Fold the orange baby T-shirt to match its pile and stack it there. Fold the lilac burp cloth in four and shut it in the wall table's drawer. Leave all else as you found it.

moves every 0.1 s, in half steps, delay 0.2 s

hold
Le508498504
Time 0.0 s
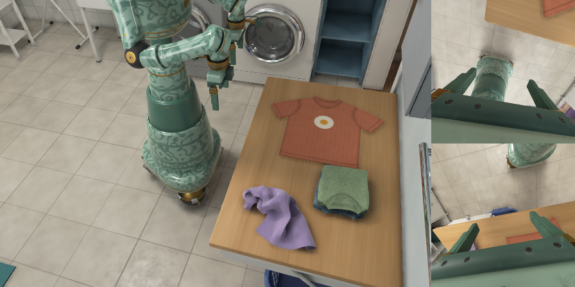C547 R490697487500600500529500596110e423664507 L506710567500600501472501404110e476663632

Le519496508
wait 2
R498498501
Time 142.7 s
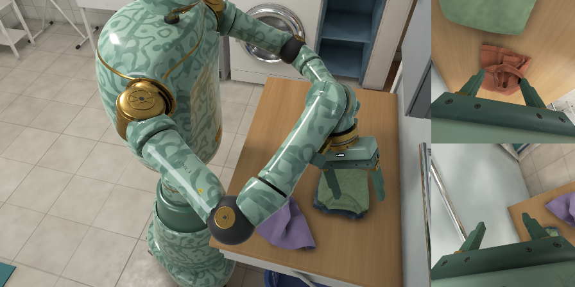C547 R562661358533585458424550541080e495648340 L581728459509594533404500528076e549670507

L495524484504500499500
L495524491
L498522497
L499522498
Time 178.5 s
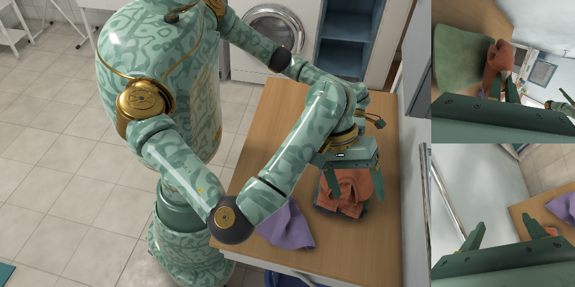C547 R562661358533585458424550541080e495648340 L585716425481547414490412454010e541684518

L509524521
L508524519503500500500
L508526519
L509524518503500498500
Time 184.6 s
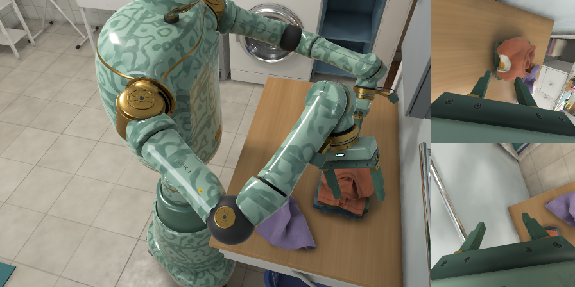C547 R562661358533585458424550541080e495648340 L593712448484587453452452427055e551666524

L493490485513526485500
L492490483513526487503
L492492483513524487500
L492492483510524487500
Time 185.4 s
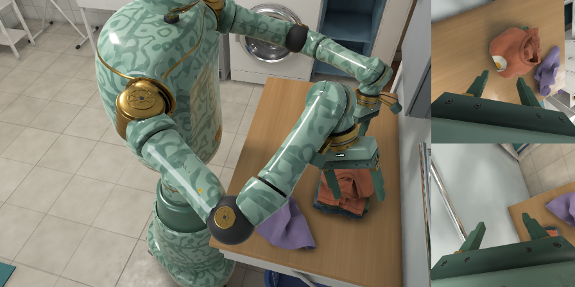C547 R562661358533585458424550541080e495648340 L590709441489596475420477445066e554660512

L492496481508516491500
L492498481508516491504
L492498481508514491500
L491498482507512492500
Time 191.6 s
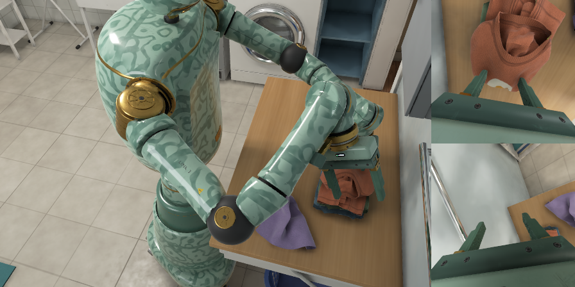C547 R562661358533585458424550541080e495648340 L589726432500600500404500528071e548664491

L484492459500500500503
L488510469
L491520479
L494516489
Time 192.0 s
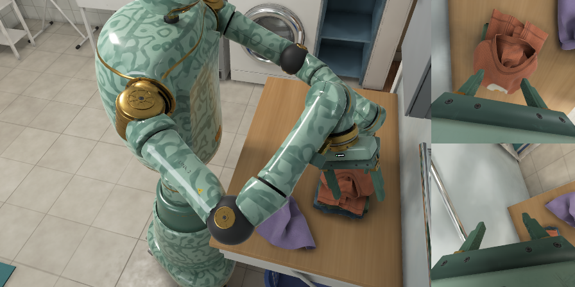C547 R562661358533585458424550541080e495648340 L586722424500600500404500529079e546662483

hold
hold
hold
L500502500
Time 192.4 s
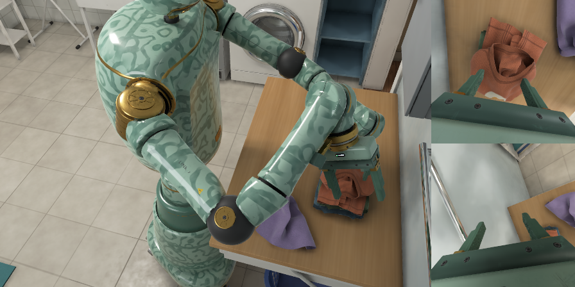C547 R562661358533585458424550541080e495648340 L585725422500600500404500528079e544662481

L499506498
L497510500
L498510501
L500510500
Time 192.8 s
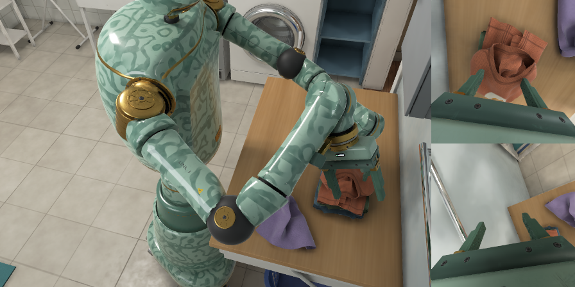C547 R562661358533585458424550541080e495648340 L585726421500600500404500528079e544662480

L499510498
L499512498
L500512500
L498510501
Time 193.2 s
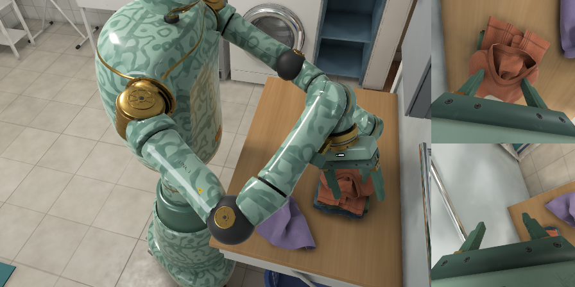C547 R562661358533585458424550541080e495648340 L585729421500600500404500528079e543663479

L497510500
L500512500
L499512498
L499510498
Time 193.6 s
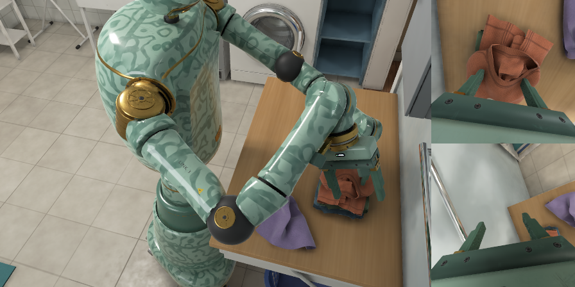C547 R562661358533585458424550541080e495648340 L585731421500600500404500528079e542664478

L498510501
L500510500
L500512500
L499512498
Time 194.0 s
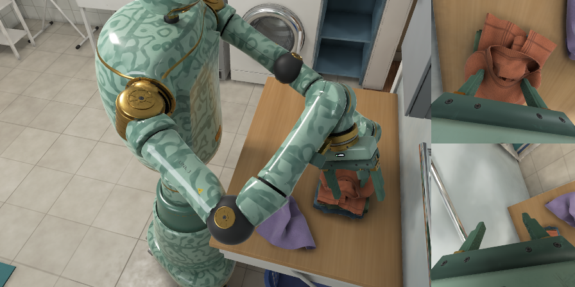C547 R562661358533585458424550541080e495648340 L585734421500600500404500528079e541664477

L497514500
L500500500
hold
L500502500
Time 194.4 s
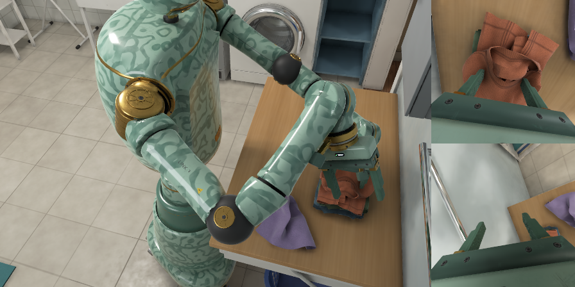C547 R562661358533585458424550541080e495648340 L585734421500600500404500528079e541664476

hold
hold
hold
L500490500
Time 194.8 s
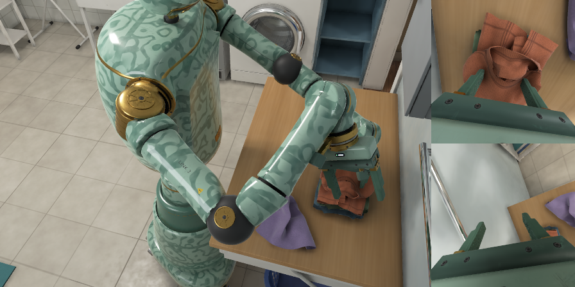C547 R562661358533585458424550541080e495648340 L585734421500600500404500528079e541664476

L500476500502500499500
L500464500
L500458500500498500500
L500452503499492498500
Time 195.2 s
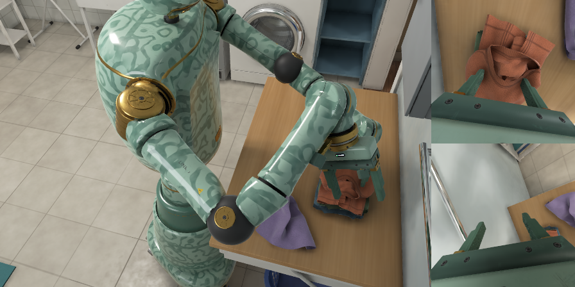C547 R562661358533585458424550541080e495648340 L585730421501600500404500528079e542663478

L499448508498484494500
L498450514497482492500
L496456518497484492500
L498464520498486494500
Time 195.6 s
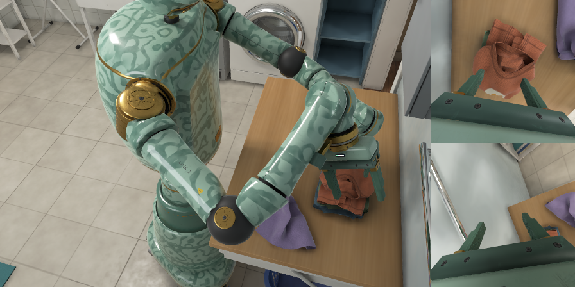C547 R562661358533585458424550541080e495648340 L585720422504600499402504520079e546662485

L498472517499488496500
L497484510499494498500
L498494504
L498500501500500500500
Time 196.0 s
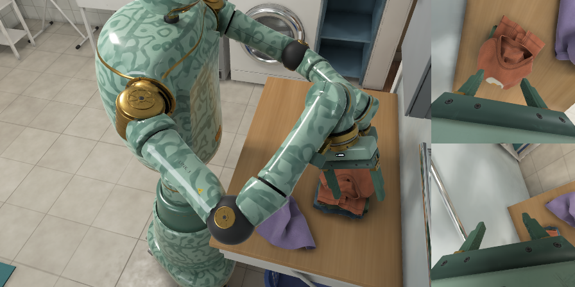C547 R562661358533585458424550541080e495648340 L585714425508600498401509512079e549662492

hold
L499500498500500500492
L497502490496504501500
L496504478490508503483
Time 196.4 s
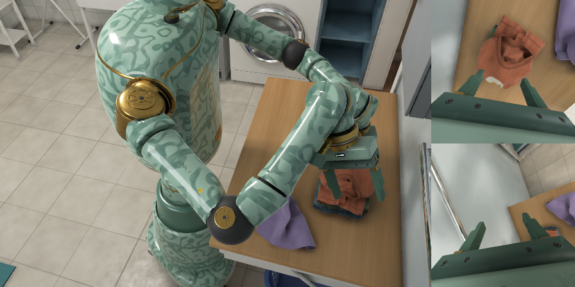C547 R562661358533585458424550541080e495648340 L585714425508600498401509511078e549662492

L492510471486510505500
L490514467485512507485
L490518467481514508500
L490522467478516507484
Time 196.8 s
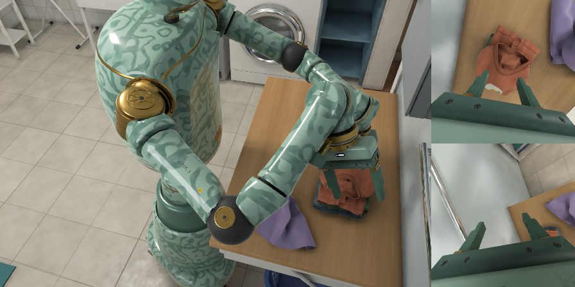C547 R562661358533585458424550541080e495648340 L583716420504599489402506518046e548664490

L492526471478516507500
L492530473478516507500
L494532479482512506500
L493534485490504503500
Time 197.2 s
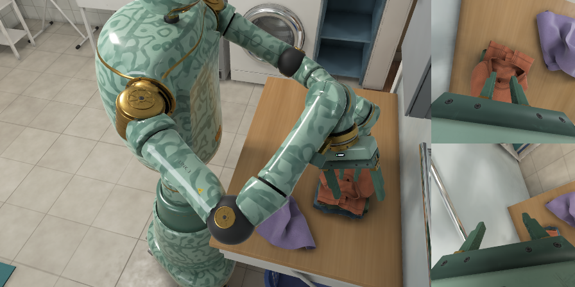C547 R562661358533585458424550541080e495648340 L582722413496596474404504528030e545668489

L497534490493500501500
L497534492
L496528495496500501500
L498524497
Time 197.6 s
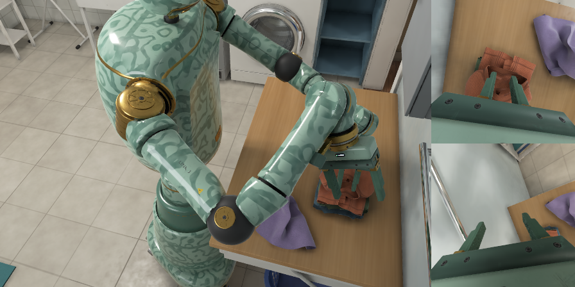C547 R562661358533585458424550541080e495648340 L581729411494595468405504530030e543671487

L500516500497500500500
hold
hold
hold
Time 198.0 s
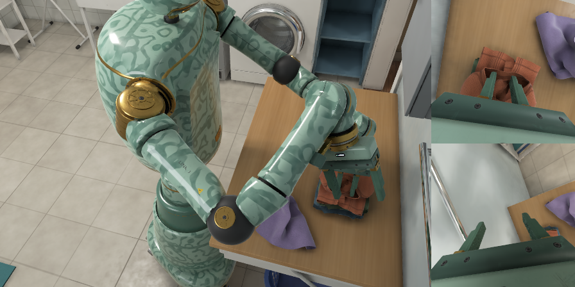C547 R562661358533585458424550541080e495648340 L581733410494594466405504530030e542672487

L498500501500500500509
hold
L498498501500500500509
hold
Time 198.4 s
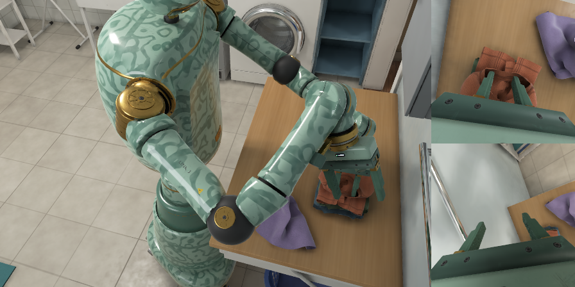C547 R562661358533585458424550541080e495648340 L581733410494594466405504530039e542672487

L499498498500500500510
hold
L499498498500500500509
hold
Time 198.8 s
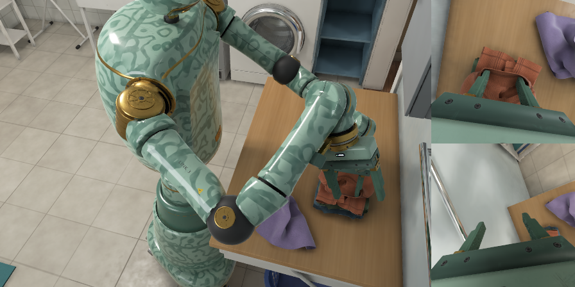C547 R562661358533585458424550541080e495648340 L581733410494594466405504530058e542672487

L497500500500500500509
hold
L497498500
hold
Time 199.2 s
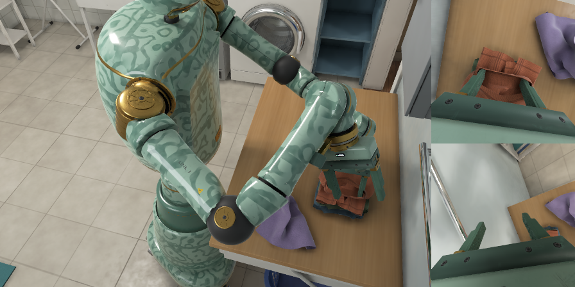C547 R562661358533585458424550541080e495648340 L581733410494594466405504530075e542672487

hold
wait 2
L499500496
L498500491498500501500
L497498490496500501500
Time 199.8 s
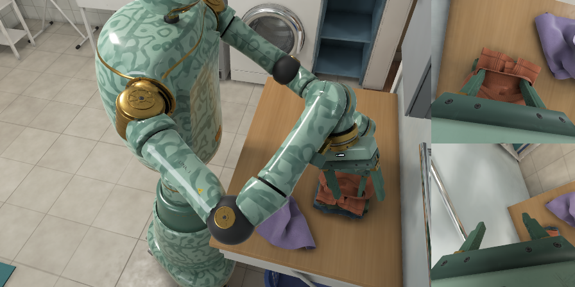C547 R562661358533585458424550541080e495648340 L581733410493594466405504530075e542672486

L496498488496500501500
L496498485496500501500
L497498482496500501500
L496500485496498501500
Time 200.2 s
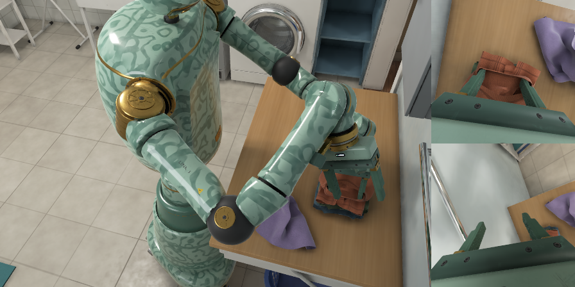C547 R562661358533585458424550541080e495648340 L580732407493593464405504530075e541672484

L496498485496500501500
L496498488496500501500
L497498490496500501500
hold
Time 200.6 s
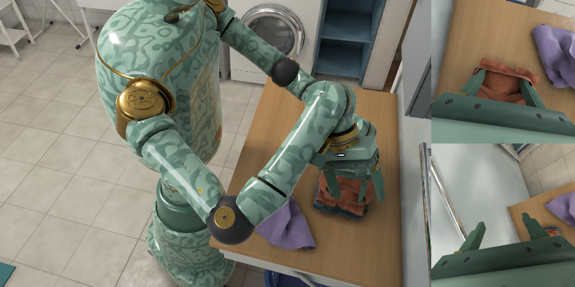C547 R562661358533585458424550541080e495648340 L580732404492592461405504530075e540671482

hold
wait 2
L500504500
L500510500
L499510498
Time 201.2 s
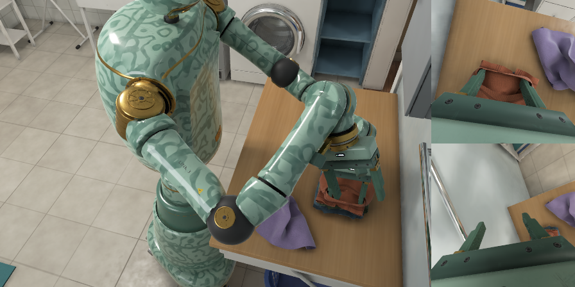C547 R562661358533585458424550541080e495648340 L579733403492591460405504530075e540671482

L497510500
L498512501
L498514501
L500500500
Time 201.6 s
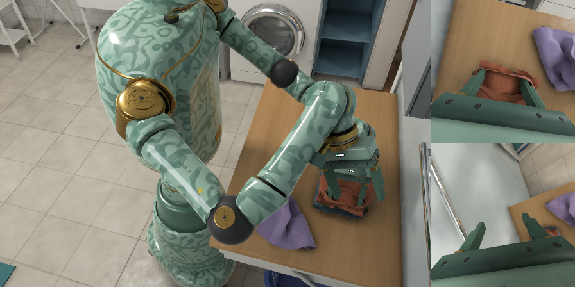C547 R562661358533585458424550541080e495648340 L579734403491591460405504530075e539671481

hold
hold
hold
hold
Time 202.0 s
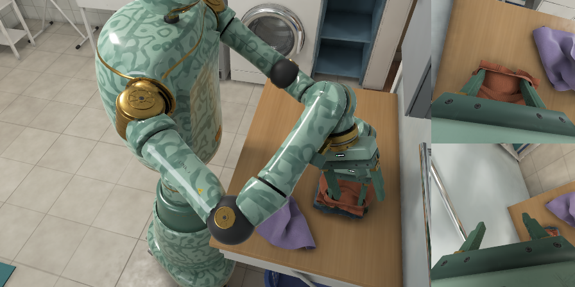C547 R562661358533585458424550541080e495648340 L579734403491591460405504530075e539671480

L500502500500500500500
hold
L498498501
L498496501500500500500
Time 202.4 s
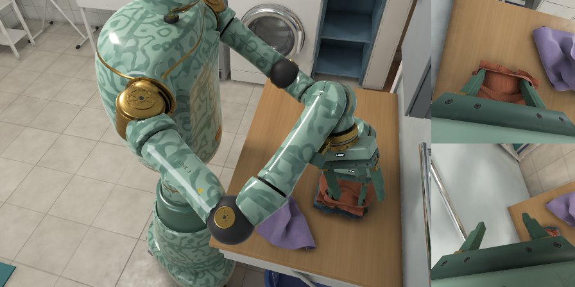C547 R562661358533585458424550541080e495648340 L579734403491591460405504530075e539671480

L498494501
L500492500500500500490
L500494500
L500492500500502500490
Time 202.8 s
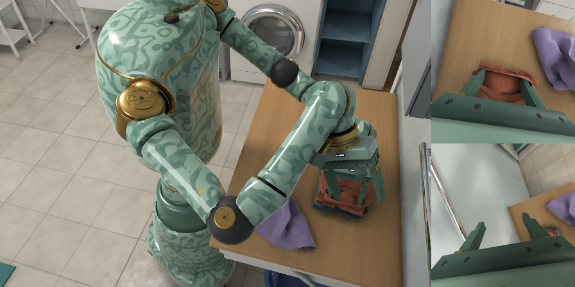C547 R562661358533585458424550541080e495648340 L579733403491591460405503530065e540671481

L498492501
L498492501500500500490
L498494501
L500494500
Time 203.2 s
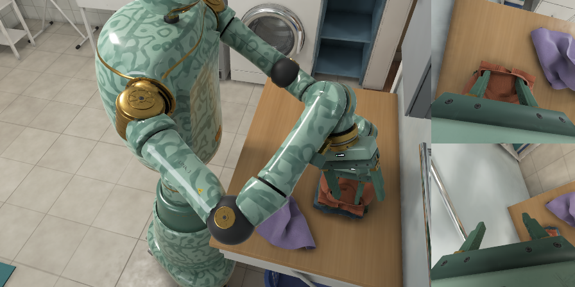C547 R562661358533585458424550541080e495648340 L579732403490591460405503531045e540671481

hold
hold
L498498501
hold
hold
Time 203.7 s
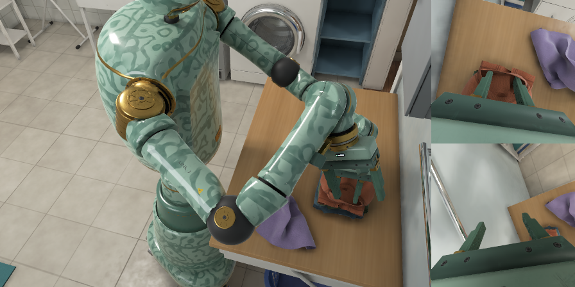C547 R562661358533585458424550541080e495648340 L579731403490591460405503531045e540671482

L500486503503500500500
L502474506
L503466510503500498500
L504464515505500496500
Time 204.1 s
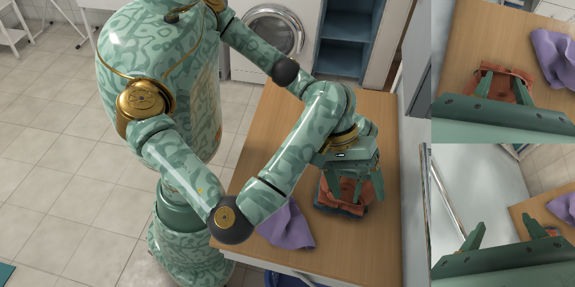C547 R562661358533585458424550541080e495648340 L579729404490592461405503531045e541670482

L506460521505498496500
L510460525506498498503
L514462537508498497500
L517464545508498497507
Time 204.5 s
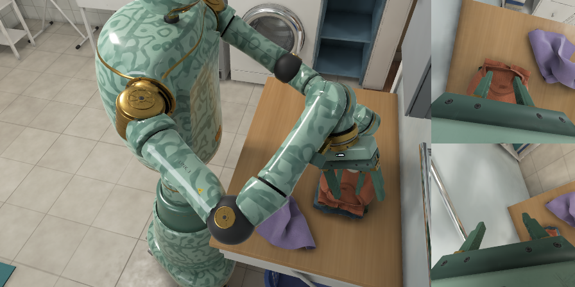C547 R562661358533585458424550541080e495648340 L581721407493593464405504530045e544669487

L518474552508498497500
L518486552510498497504
L516498551513498497500
L516502546513500497504
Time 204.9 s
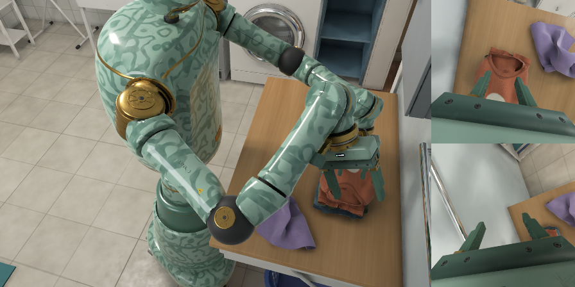C547 R562661358533585458424550541080e495648340 L584715417496595469404505529056e548668495

L513506543512500499500
L512508539510498497500
L511510537509498498500
L509510531509500498500
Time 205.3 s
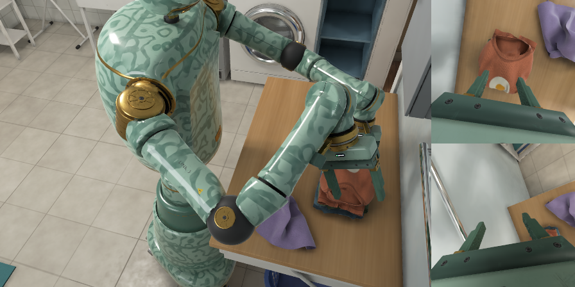C547 R562661358533585458424550541080e495648340 L587716426498597478404505528060e549667499

L505506519
L502500506502500499503
hold
hold
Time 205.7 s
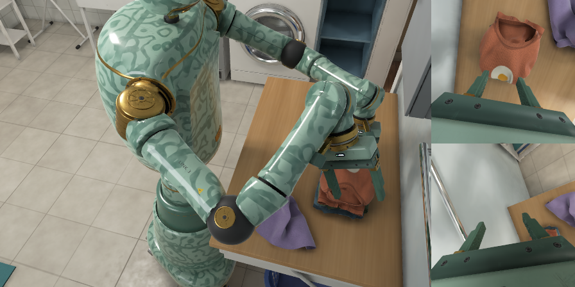C547 R562661358533585458424550541080e495648340 L589717432499598482404504528060e549668501

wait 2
L495506496503500500500
L493512491506500501495
L490518487506500501500
L491520485507500499500
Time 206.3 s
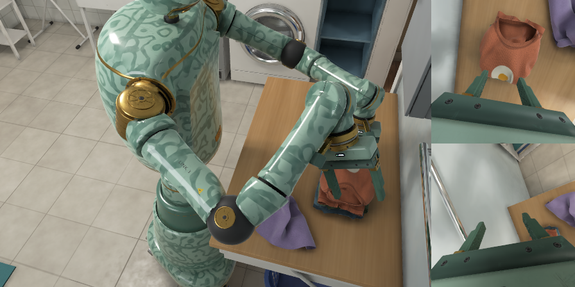C547 R562661358533585458424550541080e495648340 L589718431499599483404504528061e549668499

L489520486508500501500
L491514489
L496508495503500500500
L497502500502500499497
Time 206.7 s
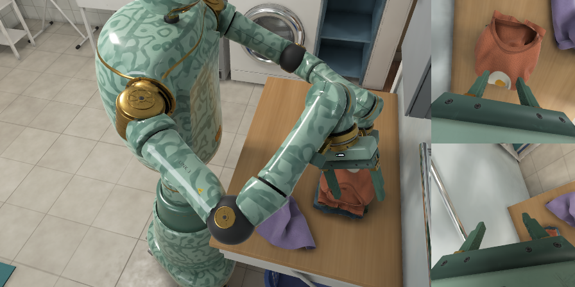C547 R562661358533585458424550541080e495648340 L587722428498599489404502528058e547668494

hold
hold
hold
hold
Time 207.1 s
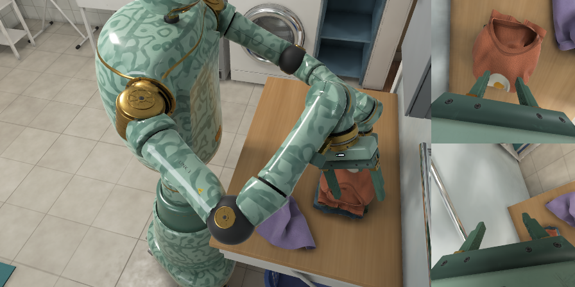C547 R562661358533585458424550541080e495648340 L586723428499599489404502528055e547668494

L500500500
L500506500
L499510498
L499512498
L500512500
L498510501
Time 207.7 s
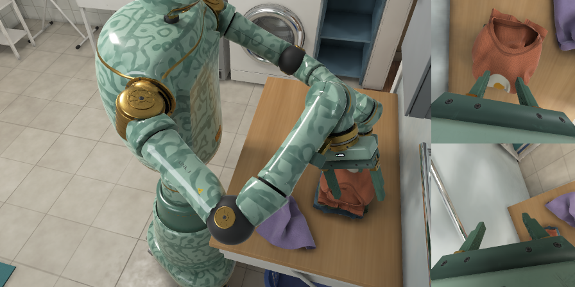C547 R562661358533585458424550541080e495648340 L587725427499599489404502528055e547668493

L498510501501500502500
L500510500
L499510498
L499510498
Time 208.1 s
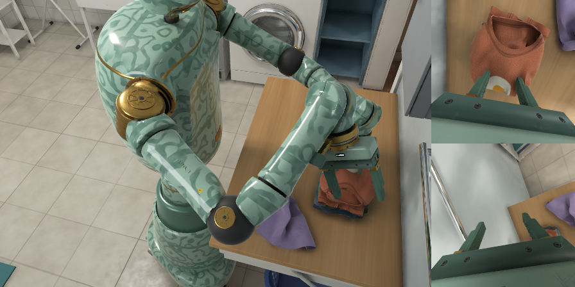C547 R562661358533585458424550541080e495648340 L587727427498599490404501528055e546669492

L500512500
L500510500
L498510501
L498510501
